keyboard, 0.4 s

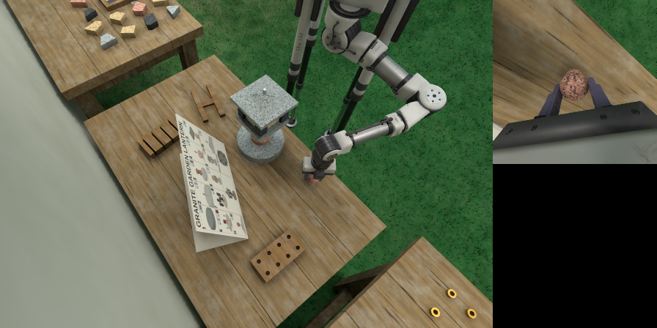R 256 985 456, 1 100 0, 100 -1 -7, 48. Base. Camera 1042, 0 89 46, 100 0 0

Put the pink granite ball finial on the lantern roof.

> a12 r80 w12 x10
